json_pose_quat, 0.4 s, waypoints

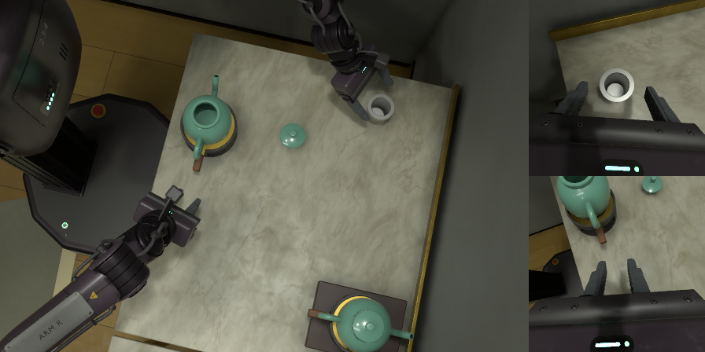R 368 -115 136, 16 57 -81, 96 -27 0, 30. L 701 195 95, 59 -23 -78, -37 -93 0, 84. Base. Camera 559 -279 1393, -4 19 -98, 97 22 1
{"right": {"position": [0.368, -0.115, 0.136], "rotation": [0.186, -0.758, -0.574, -0.248], "gripper": 0.030}, "left": {"position": [0.701, 0.195, 0.095], "rotation": [0.060, 0.926, -0.176, 0.328], "gripper": 0.084}, "base": [0.000, 0.000, 0.000]}

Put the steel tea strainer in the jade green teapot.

{"left": {"position": [0.718, 0.188, 0.073], "rotation": [0.061, 0.926, -0.176, 0.327], "gripper": 0.056}}
